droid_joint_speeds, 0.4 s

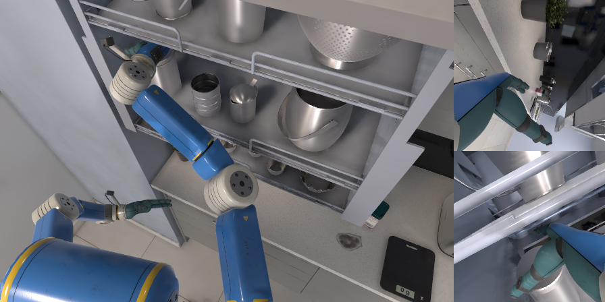R joints 104 4 -37 55 14 -76 127, 710 217 750, 66 68 -34, 73 -68 5, 96, tips 8 -12 122, 24 126 113, 4 140 114. L joints 50 50 -124 56 -124 -83 -14, 493 243 148, -2 -86 51, -62 41 66, 96, tips 15 13 123, 22 -106 124, 4 -107 125. Torso joints 862. Base. Camera 72 -205 1264, 54 19 -82, 27 -96 -4

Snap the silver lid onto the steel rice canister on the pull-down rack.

[0.22, -0.18, 0.04, -0.61, 0.03, 0.32, -0.06, 0.00, 0.000, 0.000, 0.000, 0.000, 0.000, 0.000, 0.000, 0.000, 0.000, 0.01, 0.00, 0.00, 0.02, 0.00, 0.01, -0.01, 0.00, 0.000, 0.000, 0.000, 0.000, 0.000, 0.000, 0.000, 0.000, 0.000, 0.000, 0.000, 0.000, 0.000]
